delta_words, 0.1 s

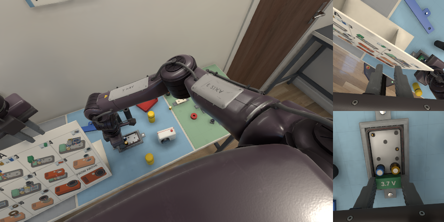R -217 683 263, 1 100 0, 43 0 -90, 41. L -379 400 175, 1 100 0, 57 0 82, 19. Base. Camera 716, 0 84 54, 100 0 0

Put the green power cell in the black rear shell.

R down 1 near 1 open 10 L right 0 B500500500
